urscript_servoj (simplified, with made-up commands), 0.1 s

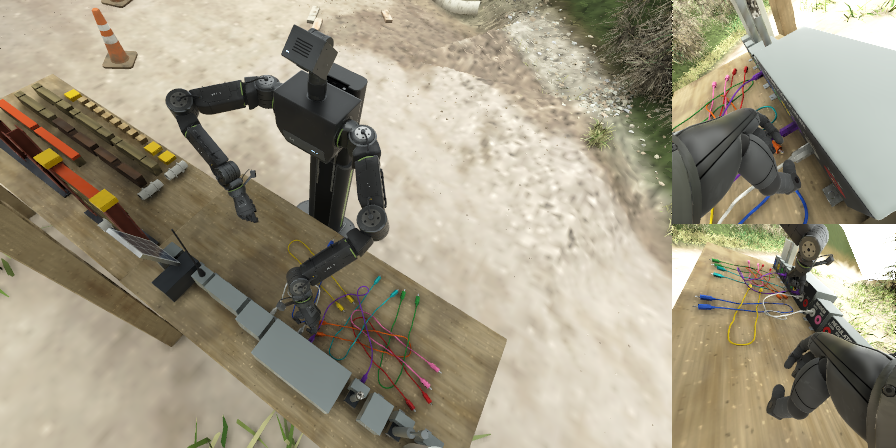R joints 89 43 -112 120 70 -31 39, 405 -20 111, -24 19 -95, 63 78 -1, 15, tips 14 20 90, 14 58 91, 6 36 62, -8 34 55, -18 33 50. L joints 82 44 -105 71 57 -72 135, 631 375 68, 30 -16 -94, -3 -99 15, 15, tips 14 -21 90, 14 -59 91, 5 -37 61, -9 -34 53, -18 -33 48. Torso joints 752. Base. Camera 849 537 1182, -48 -23 -85, -56 83 9
right: servoj([1.5536, 0.7526, -1.9461, 2.0973, 1.2262, -0.5496, 0.6841])
right: rq_move(207)
right: set_thumb([0.014, 0.020, 0.090])
right: set_index([0.014, 0.058, 0.091])
right: set_middle([0.006, 0.036, 0.062])
right: set_ring([-0.008, 0.034, 0.055])
right: set_little([-0.018, 0.033, 0.050])
left: servoj([1.4396, 0.7753, -1.8385, 1.2443, 0.9967, -1.2491, 2.3536])
left: rq_move(208)
left: set_thumb([0.014, -0.021, 0.090])
left: set_index([0.014, -0.059, 0.091])
left: set_middle([0.005, -0.037, 0.061])
left: set_ring([-0.009, -0.034, 0.053])
left: set_little([-0.018, -0.033, 0.048])
set_torso([0.752])
set_base([0.000, 0.000, 0.0000])

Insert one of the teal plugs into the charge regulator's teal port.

right: servoj([1.5136, 0.5127, -1.9276, 1.9759, 1.3076, -0.5308, 0.5886])
right: rq_move(205)
right: set_thumb([0.014, 0.019, 0.090])
right: set_middle([0.006, 0.037, 0.063])
right: set_ring([-0.009, 0.033, 0.055])
left: servoj([1.5203, 0.9403, -1.8666, 1.5285, 0.9574, -1.2892, 2.3316])
left: rq_move(204)
left: set_thumb([0.014, -0.019, 0.090])
left: set_index([0.014, -0.060, 0.091])
left: set_middle([0.005, -0.036, 0.062])
left: set_ring([-0.009, -0.034, 0.055])
left: set_little([-0.017, -0.033, 0.049])
set_torso([0.751])
set_base([0.000, 0.000, -0.0004])
